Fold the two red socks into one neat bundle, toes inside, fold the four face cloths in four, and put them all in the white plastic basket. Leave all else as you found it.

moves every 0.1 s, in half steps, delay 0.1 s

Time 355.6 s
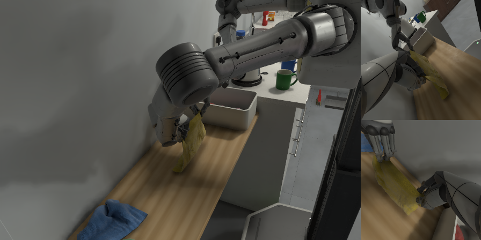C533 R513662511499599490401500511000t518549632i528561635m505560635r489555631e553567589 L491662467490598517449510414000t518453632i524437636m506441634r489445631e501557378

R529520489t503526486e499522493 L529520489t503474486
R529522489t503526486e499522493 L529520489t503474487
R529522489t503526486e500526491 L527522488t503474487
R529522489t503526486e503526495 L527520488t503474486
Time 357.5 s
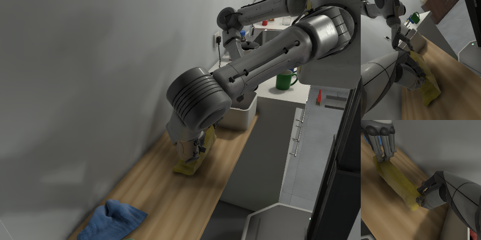C533 R525674505499599489401500511000t518549632i528561635m505560635r489555631e555581585 L504674461490598517450510414000t518453632i525437636m506441634r489445631e506567373

R486518508499502497500t503526486 L494518506499498497500t503474486
R483518511500502496500t503526486 L492520507499496497500t503474486
R480518512500502496500t503526486e495494497 L487518507497496496500t503474486
R477516513498502495500t503526486e495492497 L486516508t503474486
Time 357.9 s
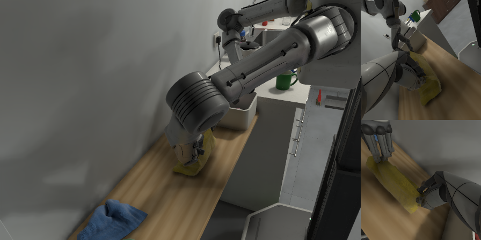C533 R522678507502599489401504513000t518549632i528561635m505560635r489555631e555582585 L502679462492598516452511413000t518453632i525438636m506441634r489445631e505570375

R477516513498502495500t503526486e496494498 L484514509497498496500t503474486
R476516514t503526486e497498496 L484516509t503474486
R477516513499502497500t503526486e497500496 L485516510496496498500t503474486
R477516513498502495500t503526486 L486516508496496498500t503474486
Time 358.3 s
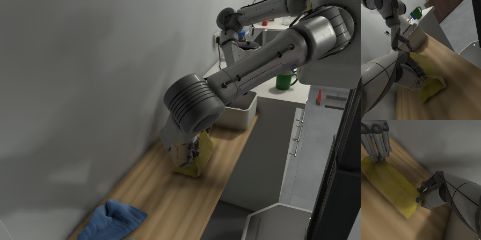C533 R517682509505599488401507514000t518549632i528560635m505560635r489555631e554581584 L498682464495599515453511412000t518453632i525438636m506441634r489445631e503572378

R478516511498502495500t503526486 L484516507497498496500t503474486
R477516513500502496500t503526486 L484518507499498497500t503474486
R478518511500502496500t503526486 L484518509499496497500t503474486
R478518511499502497500t503526486 L485518510t503474486
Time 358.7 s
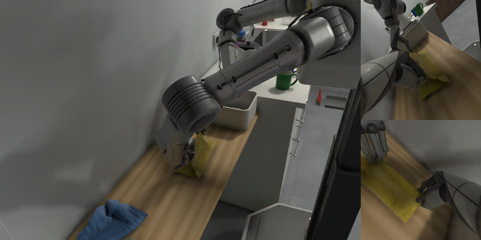C533 R512686512510599488402511515000t518549632i528560635m505559635r489555631e553582583 L494686465497599513456511411000t518453632i525438636m506441634r489445631e502576383

R478518511499502497500t503526486 L484518507496498498500t503474486
R480518512499502497500t503526486 L486518508497498496500t503474486
R480520512499502497500t503526486e493502487 L484518509t503474486
R480520512499502497500t503526486 L485520510498498499500t503474486
